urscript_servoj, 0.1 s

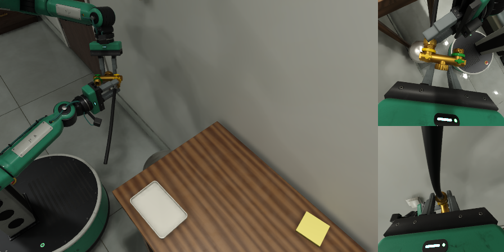R joints -26 7 -18 120 -70 -14 -18, 473 -152 129, 99 10 -4, -5 6 -100, 30. L joints 56 15 -73 91 -100 83 -61, 491 -72 128, -28 -34 -90, -78 63 0, 33. Torso joints 705. Camera 183 -947 891, 39 48 -78, 77 -63 0
servoj([-0.4536, 0.1165, -0.3056, 2.0902, -1.2234, -0.2428, -0.3194]) # right
rq_move(184) # right
servoj([0.9689, 0.2651, -1.2730, 1.5802, -1.7540, 1.4482, -1.0639]) # left
rq_move(179) # left
set_torso([0.705])

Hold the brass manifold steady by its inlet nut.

servoj([-0.4775, 0.0358, -0.2472, 2.0639, -1.5875, -0.1464, -0.0543]) # right
rq_move(215) # right
servoj([0.9695, 0.2663, -1.2714, 1.5800, -1.7527, 1.4490, -1.0634]) # left
rq_move(215) # left
